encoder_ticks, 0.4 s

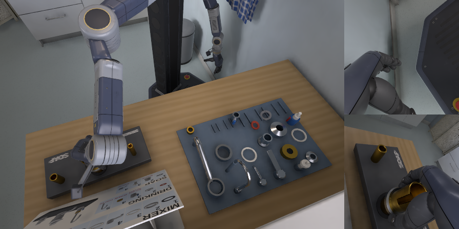R joints 79 81 -106 33 66 -92 121, 232 -746 886, 0 0 -100, -95 -30 0, 54, tips 15 14 125, 21 82 125, 4 83 126, -12 76 122, -28 79 109. L joints -13 -19 14 37 23 -12 -23, 82 239 436, -49 0 -87, -87 0 49, 96, tips 15 12 123, 21 -106 124, 4 -106 125, -13 -107 122, -28 -104 102. Torso joints 605. Base. Camera 543 -718 1505, -33 38 -86, 76 65 0
2942,2965,846,2423,2794,999,3426,54,15,14,125,21,82,125,4,83,126,-12,76,122,-28,79,109,1901,1833,2212,2474,2310,1911,1789,96,15,12,123,21,-106,124,4,-106,125,-13,-107,122,-28,-104,102,605,0,0,2048

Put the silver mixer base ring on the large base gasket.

2936,2948,847,2408,2785,1013,3428,38,15,25,124,21,76,125,4,78,124,-12,77,122,-27,79,109,1900,1833,2213,2473,2311,1911,1789,96,15,12,123,21,-106,124,4,-106,125,-13,-107,122,-28,-104,102,605,0,0,2048
